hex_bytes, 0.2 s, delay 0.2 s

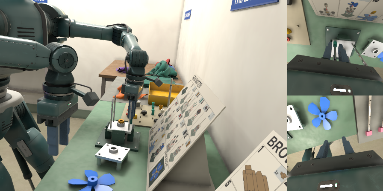R -172 296 551, 1 100 1, -14 1 -99, 43. L -11 325 892, -1 100 -1, -16 -1 -99, 21. Base. Camera 421, 3 27 96, 99 -11 0

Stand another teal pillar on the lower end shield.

8008008008008008009B27FD80C658800800800CF6800800800
